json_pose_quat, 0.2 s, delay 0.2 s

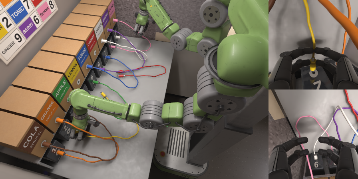R 467 -419 1002, 15 -3 -99, 20 98 0, 24, tips 18 -20 131, 18 20 131, -18 20 131, -18 -20 131. L 588 310 902, 12 33 -94, 0 94 33, 0, tips 19 9 130, 18 -6 130, -18 -14 130, -18 14 130. Base. Camera 221 503 1721, 19 -53 -83, -96 -27 -4
{"right": {"position": [0.467, -0.419, 1.002], "rotation": [0.076, 0.098, 0.992, -0.009], "gripper": 0.024, "thumb": [0.018, -0.020, 0.131], "index": [0.018, 0.020, 0.131], "middle": [-0.018, 0.020, 0.131], "ring": [-0.018, -0.020, 0.131]}, "left": {"position": [0.588, 0.310, 0.902], "rotation": [0.058, 0.009, 0.984, 0.166], "gripper": 0.000, "thumb": [0.019, 0.009, 0.130], "index": [0.018, -0.006, 0.130], "middle": [-0.018, -0.014, 0.130], "ring": [-0.018, 0.014, 0.130]}, "base": [0.000, 0.000, 0.000]}

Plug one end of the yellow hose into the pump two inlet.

{"right": {"position": [0.466, -0.419, 1.002], "gripper": 0.025, "ring": [-0.018, -0.020, 0.130]}, "left": {"position": [0.591, 0.312, 0.903], "rotation": [0.059, 0.007, 0.982, 0.177], "thumb": [0.019, 0.000, 0.125], "index": [0.018, 0.008, 0.122], "middle": [-0.018, 0.000, 0.123], "ring": [-0.018, 0.000, 0.123]}}
